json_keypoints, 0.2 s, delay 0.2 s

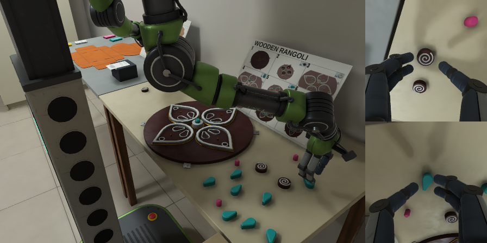R 424 -442 49, 0 0 -100, -100 1 0, 25, tips 0 -22 145, 12 21 147, -12 21 146. L 423 464 46, 0 0 -100, 36 -93 0, 42, tips 0 30 145, 12 -29 147, -12 -29 147. Base. Camera -180 -726 598, 45 72 -53, 83 -56 -5
{"right": {"points": [424.3, -441.6, 169.1, 446.6, -441.8, 49.0, 401.2, -441.6, 49.1], "thumb": [0.0, -21.7, 145.3], "index": [11.5, 20.8, 146.6], "middle": [-11.5, 20.6, 146.3]}, "left": {"points": [422.9, 464.2, 166.3, 433.9, 434.9, 46.3, 411.4, 492.6, 46.2], "thumb": [0.0, 30.1, 145.4], "index": [11.5, -28.8, 146.7], "middle": [-11.5, -29.1, 146.7]}, "base": [0.0, 0.0, 0.000]}

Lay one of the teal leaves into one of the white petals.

{"right": {"points": [422.6, -442.0, 150.0, 445.9, -442.8, 29.9, 398.7, -441.3, 30.0], "thumb": [0.0, -22.1, 145.2], "index": [11.5, 21.4, 146.6], "middle": [-11.5, 21.6, 146.3]}, "left": {"points": [422.8, 464.3, 166.2, 433.9, 434.8, 46.3, 411.3, 492.8, 46.1], "thumb": [0.0, 30.4, 145.4], "index": [11.5, -29.5, 146.9], "middle": [-11.5, -29.0, 146.7]}, "base": [0.2, 0.2, 0.000]}
